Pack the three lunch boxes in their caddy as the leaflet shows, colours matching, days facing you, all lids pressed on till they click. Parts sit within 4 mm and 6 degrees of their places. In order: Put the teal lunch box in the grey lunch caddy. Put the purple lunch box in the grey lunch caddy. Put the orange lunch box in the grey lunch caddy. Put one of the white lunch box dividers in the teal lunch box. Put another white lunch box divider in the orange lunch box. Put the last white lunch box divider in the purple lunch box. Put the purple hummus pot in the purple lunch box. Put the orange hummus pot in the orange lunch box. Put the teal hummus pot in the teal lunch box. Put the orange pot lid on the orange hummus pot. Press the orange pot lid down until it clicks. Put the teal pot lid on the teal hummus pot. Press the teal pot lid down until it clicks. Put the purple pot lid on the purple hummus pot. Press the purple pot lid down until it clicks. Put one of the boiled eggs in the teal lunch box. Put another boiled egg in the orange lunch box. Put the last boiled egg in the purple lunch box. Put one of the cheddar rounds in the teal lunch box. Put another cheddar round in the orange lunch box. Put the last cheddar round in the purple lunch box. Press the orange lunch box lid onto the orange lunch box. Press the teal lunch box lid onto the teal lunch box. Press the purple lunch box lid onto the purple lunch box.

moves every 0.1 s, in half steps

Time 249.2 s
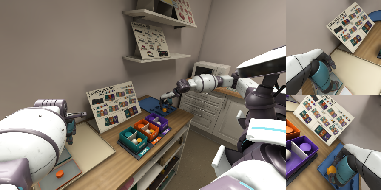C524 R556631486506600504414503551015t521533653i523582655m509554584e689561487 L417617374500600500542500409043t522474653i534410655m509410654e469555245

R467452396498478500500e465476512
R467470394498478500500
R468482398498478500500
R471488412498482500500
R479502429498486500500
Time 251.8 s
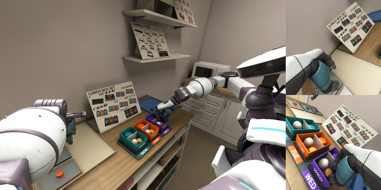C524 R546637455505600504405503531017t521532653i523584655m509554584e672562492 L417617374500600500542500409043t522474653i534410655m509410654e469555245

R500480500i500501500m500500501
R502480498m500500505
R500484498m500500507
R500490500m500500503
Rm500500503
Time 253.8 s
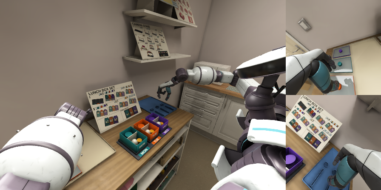C524 R552614505501600499417501556026t521526653i522590655m508554593e689557487 L414623355501600501598499482043t522474653i534410655m509410654e472557239

R512498592502516502500 L495544473498438500500
R511502570502512502500 L497546474496440500500e477498542
R505512545 L496540477496446500500e481498542
R501522524502504500500 L496538479496454500500e482496536
R501518508 L497540486496470500500
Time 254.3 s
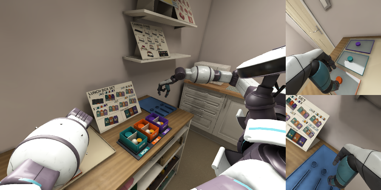C524 R554617522500600499423501564026t521526653i522590655m508554593e688558488 L413634349501600501594499533043t522474653i534410655m509410654e467557247

R500504502 L499536494498484500500
L500524496
hold
hold
hold
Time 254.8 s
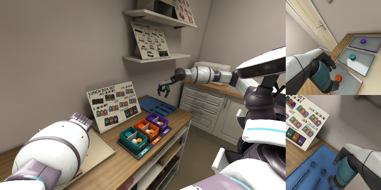C524 R554617522500600500423500564026t521526653i522590655m508554593e688558488 L413639348501600500592499539043t522474653i534410655m509410654e466558250

L502520500500498500500
L502538500
L500544500
L500536500
L500522500
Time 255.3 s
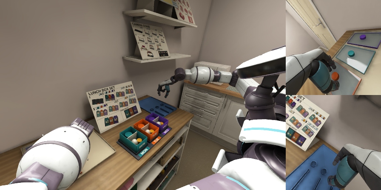C524 R554617522500600500423500564026t521526653i522590655m508554593e688558488 L413647348501600500592499540043t522474653i534410655m509410654e466561251

hold
hold
Li500502500m500501500
Lt500496500i500505500m500504500
Lt500493500i500508500m500508500
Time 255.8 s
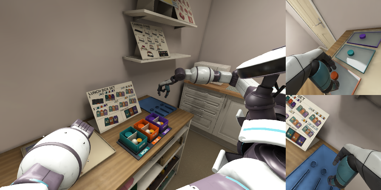C524 R554617522500600500423500564026t521526653i522590655m508554593e688558488 L413647348501600500592499540038t522472653i534414655m509412654e466561251

Lt500490500i500510500m500510500
Lt500490500i500510500m500511500
Lt500491500i500505500m500510500
Lt500504500i500501500m500501500
Lt500499499i500502499
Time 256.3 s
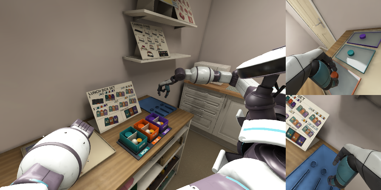C524 R554617522500600500423500564026t521526653i522590655m508554593e688558488 L413647348501600500592499540023t522466653i534422655m509422655e466561251

Lt500494498i499504499m500501498
Li499503499
Lm500502499
Li500503499
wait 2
L502480500
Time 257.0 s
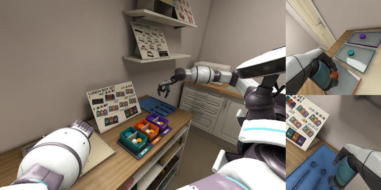C524 R554617522500600500423500564026t521526653i522590655m508554593e688558488 L413647348501600500592499540021t521464653i534423654m509422654e466561251

L506460505500502500500e502484496
L519458514500508500500
L534468526498516500500t501494498i499504499m500503499
L558474544498526500500
L576472562500534500500t501493499e494484515
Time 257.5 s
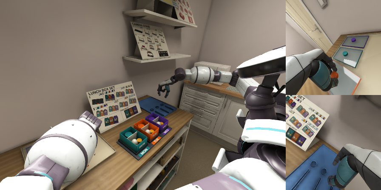C524 R554617522500600500423500564026t521526653i522590655m508554593e688558488 L423638355500600500597500526021t521464652i534423654m509422654e466558251

L589470572500538500500
L595468576500540500500
L597468577500542498500t501492498i499505499m500504499e489486531
L597472577500542498500e490480537
L595474576502542498500t501491498e490478541
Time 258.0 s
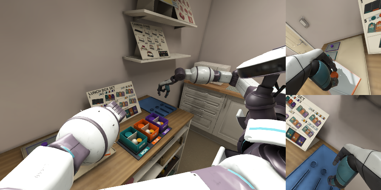C524 R554617522500600500423500564026t521526653i522590655m508554593e688558488 L448630376500600499599500488020t522464653i534423655m509423654e463553259

L597478577500542498500e487482545
L597476577500542498500e488484555
L599480577500542498500e488484559
L599486577502542498500e490480561
L598486579502542498500e491482569
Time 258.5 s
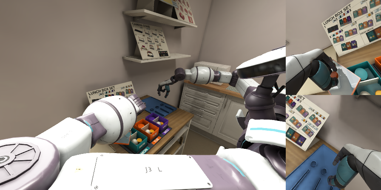C524 R554617522500600500423500564026t521526653i522590655m508554593e688558488 L473625397499600499587500451020t522463653i534423655m509423654e460548275

L599490577500542498500e492486576
L599494577500542498500e494490580
L598496579502544498500e498486580
L598498579502542498500e501486587
L595500572500540496500e503492583
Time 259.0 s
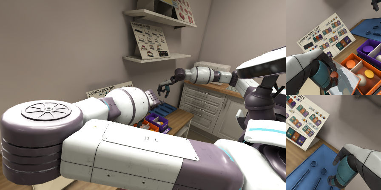C524 R554617522500600500423500564026t521526653i522590655m508554593e688558488 L499624418499600499562500422020t522463653i534423655m509423654e458544297

L585496567502536496500e506494575
L569498555502530498500
L552502542502522498500
L533514528502514498500
L518522516502508498500
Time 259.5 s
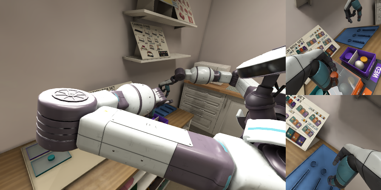C524 R554617522500600500423500564026t521526653i522590655m508554593e688558488 L514625430500600499544500410020t522463653i534423655m509423654e460544313

R500500500 L507518507
hold
hold
hold
L498504498502502498500
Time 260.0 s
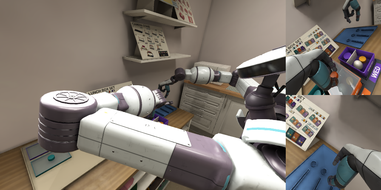C524 R554617522500600500423500564026t521526653i522590655m508554593e688558488 L515627430500600500543500410020t522463653i534423655m509423654e459546315

L498510498504502498500
L498512498504500498500
L500510500
L500508500
L500508500e502496504
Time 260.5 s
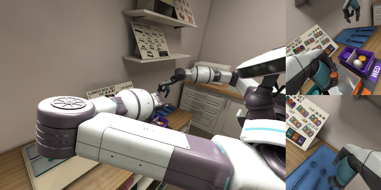C524 R554617522500600500423500564026t521526653i522590655m508554593e688558488 L514629430501600502543501410020t522463653i534423655m509423654e459549313

L500508500e500496500
L502506500
L500504500
L500510498
L500510500
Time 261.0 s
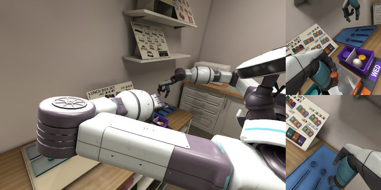C524 R554617522500600500423500564026t521526653i522590655m508554593e688558488 L514631430501600502543501410020t522463653i534423655m509423654e459549313

L500510500
L500514500
L500518500
hold
hold
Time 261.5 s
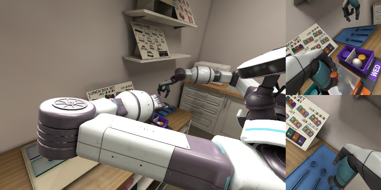C524 R554617522500600500423500564026t521526653i522590655m508554593e688558488 L514632430502600502543501410020t521463653i534423655m509422654e459550314

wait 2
L500506500
L500496502
L500494502
L500494502
hold
